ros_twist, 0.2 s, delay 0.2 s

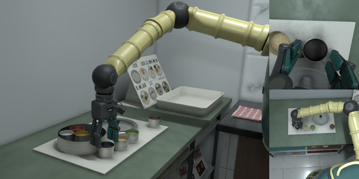R 700 210 69, -1 0 -100, 35 94 -1, 67. Base. Camera 208 1082 498, 39 -89 -23, -91 -41 4

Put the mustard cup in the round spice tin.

twist: {linear: {x: 0.000, y: 0.000, z: 0.000}, angular: {x: 0.00, y: 0.00, z: 0.00}}
gripper: {position: 0.067}
cmd_vel: {linear: {x: 0.000, y: 0.000}, angular: {z: 0.00}}
